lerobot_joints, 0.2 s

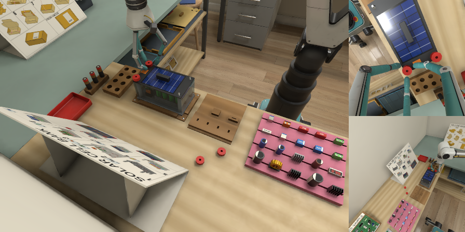R joints 69 100 -55 123 98 -95 83, 386 -531 931, -1 0 -100, 53 -85 0, 37, tips 0 -25 199, 22 13 199, -21 13 199. Torso joints 272. Base. Camera 872 -144 1409, -52 -32 -79, -45 89 -7
{"j1.pos": 68.8, "j2.pos": 100.0, "j3.pos": -55.0, "j4.pos": 123.4, "j5.pos": 98.0, "j6.pos": -94.6, "j7.pos": 83.4, "grip.pos": 21, "thumb_x.pos": 0.0, "thumb_y.pos": -24.6, "thumb_z.pos": 199.2, "index_x.pos": 21.6, "index_y.pos": 12.5, "index_z.pos": 199.3, "middle_x.pos": -21.5, "middle_y.pos": 12.7, "middle_z.pos": 199.0, "t1.pos": 271.9, "forward.pos": 0.0, "left.pos": 0.0, "turn_left.pos": 0.0}

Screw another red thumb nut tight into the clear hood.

{"j1.pos": 68.7, "j2.pos": 100.0, "j3.pos": -55.0, "j4.pos": 123.4, "j5.pos": 98.0, "j6.pos": -94.6, "j7.pos": 83.5, "grip.pos": 11, "thumb_x.pos": 0.0, "thumb_y.pos": -18.1, "thumb_z.pos": 198.7, "index_x.pos": 14.7, "index_y.pos": 8.5, "index_z.pos": 199.3, "middle_x.pos": -15.5, "middle_y.pos": 9.2, "middle_z.pos": 199.0, "t1.pos": 271.9, "forward.pos": 0.0, "left.pos": -0.1, "turn_left.pos": 0.0}
